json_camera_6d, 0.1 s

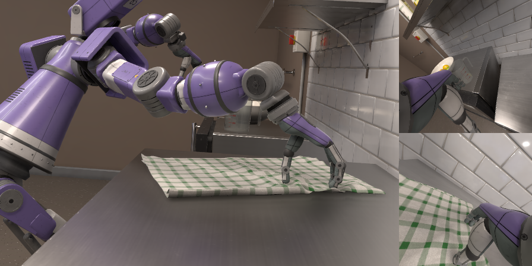R 223 94 934, -5 99 12, 98 7 -19, 76, tips 14 1 124, 21 93 125, 4 92 125, -13 93 122. L -32 -183 1683, -6 99 15, -75 6 -66, 96, tips 15 12 123, 21 -106 124, 4 -106 125, -13 -107 122. Camera 1144, 6 -99 -15
{"right": {"position": [0.223, 0.094, 0.934], "rotation": [0.194, -0.109, 0.975, 0.980, 0.069, -0.187], "gripper": 0.076, "thumb": [0.014, 0.001, 0.124], "index": [0.021, 0.093, 0.125], "middle": [0.004, 0.092, 0.125], "ring": [-0.013, 0.093, 0.122]}, "left": {"position": [-0.032, -0.183, 1.683], "rotation": [0.656, 0.148, -0.740, -0.752, 0.055, -0.656], "gripper": 0.096, "thumb": [0.015, 0.012, 0.123], "index": [0.021, -0.106, 0.124], "middle": [0.004, -0.106, 0.125], "ring": [-0.013, -0.107, 0.122]}}

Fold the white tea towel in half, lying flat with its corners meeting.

{"right": {"position": [0.223, 0.096, 0.934], "rotation": [0.199, -0.106, 0.974, 0.979, 0.066, -0.192], "gripper": 0.080, "thumb": [0.016, 0.000, 0.124], "index": [0.021, 0.094, 0.125], "middle": [0.004, 0.095, 0.124], "ring": [-0.013, 0.095, 0.122]}, "left": {"position": [-0.032, -0.183, 1.682], "rotation": [0.656, 0.148, -0.740, -0.752, 0.055, -0.656], "gripper": 0.096, "thumb": [0.015, 0.012, 0.123], "index": [0.021, -0.106, 0.124], "middle": [0.004, -0.106, 0.125], "ring": [-0.013, -0.107, 0.122]}}
